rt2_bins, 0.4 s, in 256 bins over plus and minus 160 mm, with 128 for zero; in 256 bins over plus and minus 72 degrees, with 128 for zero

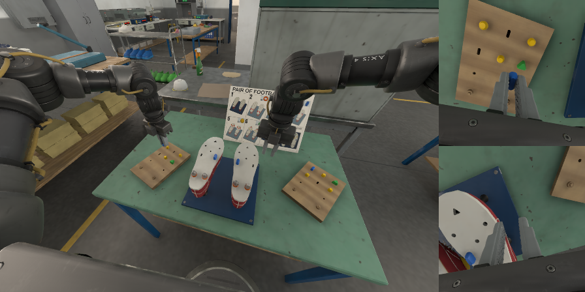R 530 -109 190, 0 1 -100, -25 -97 -1, 21. L 566 339 133, 1 0 -100, -36 -93 0, 11. Base. Camera 131 13 593, 70 12 -71, 16 -99 0

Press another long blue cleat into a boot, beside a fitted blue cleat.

0 152 59 114 128 128 111 207 107 66 157 128 128 141 255 128 128 128
